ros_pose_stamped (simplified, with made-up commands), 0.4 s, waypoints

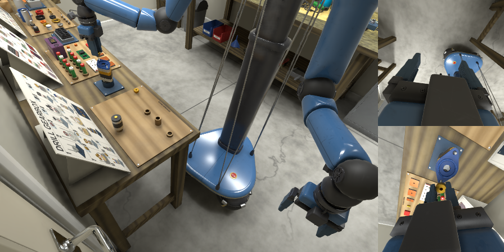R 376 -589 973, 0 0 -100, 92 40 0, 24. L 477 403 924, 0 0 -100, 0 -100 0, 94. Base. Camera 832 242 1484, -56 -36 -75, -61 79 7
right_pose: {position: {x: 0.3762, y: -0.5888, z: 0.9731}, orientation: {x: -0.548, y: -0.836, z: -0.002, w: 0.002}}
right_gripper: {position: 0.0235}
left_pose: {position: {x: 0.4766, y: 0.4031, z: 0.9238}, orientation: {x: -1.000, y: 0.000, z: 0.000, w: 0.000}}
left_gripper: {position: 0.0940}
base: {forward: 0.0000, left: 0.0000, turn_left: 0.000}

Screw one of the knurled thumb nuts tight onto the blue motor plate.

right_pose: {position: {x: 0.3761, y: -0.5879, z: 0.9687}, orientation: {x: -0.548, y: -0.837, z: -0.002, w: 0.001}}
right_gripper: {position: 0.0110}
left_pose: {position: {x: 0.4765, y: 0.4036, z: 0.9237}, orientation: {x: -1.000, y: 0.000, z: 0.000, w: 0.000}}
